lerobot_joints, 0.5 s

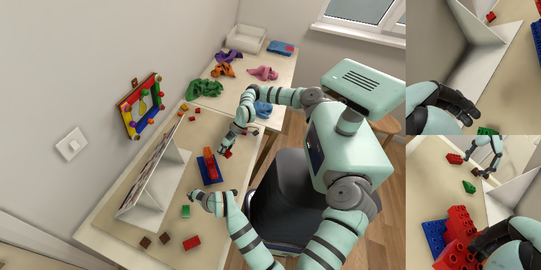R joints 67 46 -48 124 82 -91 61, 459 -33 113, 0 0 -100, 66 75 0, 26, tips 13 20 104, 18 59 105, 4 60 105. L joints 51 67 -33 112 86 -76 42, 548 226 99, 0 -1 -100, -87 50 0, 42, tips 13 -12 104, 18 -66 105, 3 -66 105. Torso joints 166. Base. Camera 539 528 868, 4 -65 -76, -99 -14 6
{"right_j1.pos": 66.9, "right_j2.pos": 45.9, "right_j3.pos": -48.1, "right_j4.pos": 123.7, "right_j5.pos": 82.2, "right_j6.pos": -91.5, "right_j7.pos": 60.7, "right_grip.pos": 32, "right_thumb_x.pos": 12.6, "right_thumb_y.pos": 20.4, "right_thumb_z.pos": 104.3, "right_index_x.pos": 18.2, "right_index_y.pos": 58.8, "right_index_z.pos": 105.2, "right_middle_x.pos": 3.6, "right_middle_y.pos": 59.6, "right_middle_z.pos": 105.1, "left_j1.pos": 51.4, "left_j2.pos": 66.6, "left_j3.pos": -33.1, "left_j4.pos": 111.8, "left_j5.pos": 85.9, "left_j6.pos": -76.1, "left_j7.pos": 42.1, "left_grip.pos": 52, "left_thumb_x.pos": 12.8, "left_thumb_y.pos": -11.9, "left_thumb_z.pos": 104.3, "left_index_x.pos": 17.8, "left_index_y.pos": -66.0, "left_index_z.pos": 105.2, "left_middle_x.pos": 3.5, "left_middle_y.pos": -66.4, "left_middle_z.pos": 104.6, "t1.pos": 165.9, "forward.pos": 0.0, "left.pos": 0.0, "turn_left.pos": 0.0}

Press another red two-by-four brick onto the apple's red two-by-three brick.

{"right_j1.pos": 80.0, "right_j2.pos": 30.5, "right_j3.pos": -56.5, "right_j4.pos": 110.1, "right_j5.pos": 77.4, "right_j6.pos": -105.7, "right_j7.pos": 92.1, "right_grip.pos": 14, "right_thumb_x.pos": 14.7, "right_thumb_y.pos": 40.9, "right_thumb_z.pos": 98.2, "right_index_x.pos": 17.2, "right_index_y.pos": 44.3, "right_index_z.pos": 101.1, "right_middle_x.pos": 3.7, "right_middle_y.pos": 52.5, "right_middle_z.pos": 103.0, "left_j1.pos": 41.8, "left_j2.pos": 69.9, "left_j3.pos": -23.6, "left_j4.pos": 93.7, "left_j5.pos": 112.7, "left_j6.pos": -73.8, "left_j7.pos": -10.3, "left_grip.pos": 52, "left_thumb_x.pos": 12.9, "left_thumb_y.pos": -11.4, "left_thumb_z.pos": 104.2, "left_index_x.pos": 17.7, "left_index_y.pos": -66.2, "left_index_z.pos": 105.2, "left_middle_x.pos": 3.5, "left_middle_y.pos": -66.9, "left_middle_z.pos": 104.6, "t1.pos": 165.5, "forward.pos": 0.0, "left.pos": 0.0, "turn_left.pos": 0.0}
